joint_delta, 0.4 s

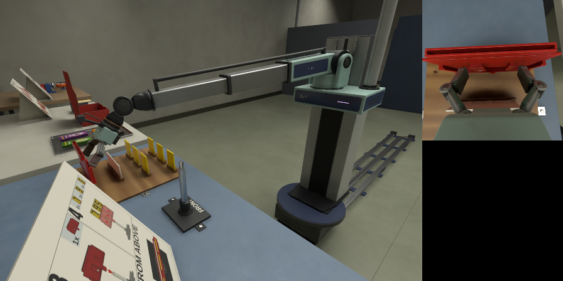R joints 15 84 287 290 14 -43 -21, 1202 -263 70, 68 -1 -74, -1 -100 0, 96. Torso joints 658. Camera 1286 540 419, -57 -72 -39, -78 63 -3

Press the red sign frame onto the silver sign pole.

R499500500500500504501460
